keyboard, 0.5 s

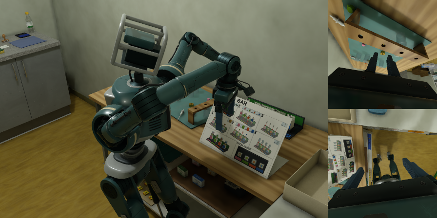R 189 627 1005, 0 100 0, -48 0 -88, 110. L 277 920 1760, -39 85 36, -67 0 -74, 26. Base. Camera 1073, -2 50 87, 100 4 0

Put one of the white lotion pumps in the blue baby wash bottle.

L> a88 f10 w19 k1 q47 l4
